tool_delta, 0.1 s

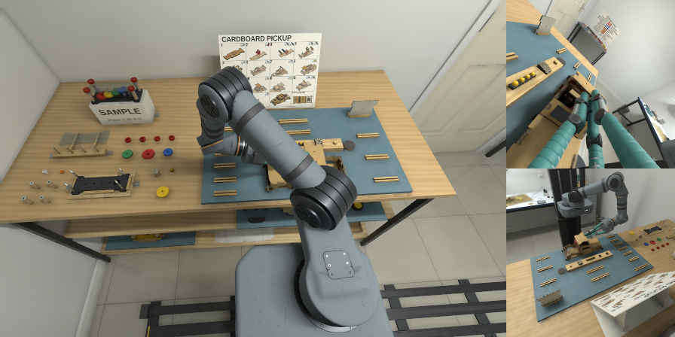R 164 628 457, 96 27 3, 27 -96 -3, 9. Base. Camera 775, 0 84 54, 100 0 0

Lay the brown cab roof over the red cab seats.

R497484494497504495498 B500500500
